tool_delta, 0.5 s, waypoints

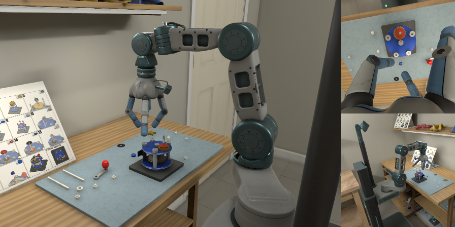R -73 358 941, 0 100 -1, -100 0 -2, 32, tips 0 -26 157, 124 0 138, 0 26 157, -124 0 138. Base. Camera 507, 1 32 95, 100 -2 0

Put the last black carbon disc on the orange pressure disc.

R382605587499499542501t500500500i499500500m500500500r500500500 B500500500
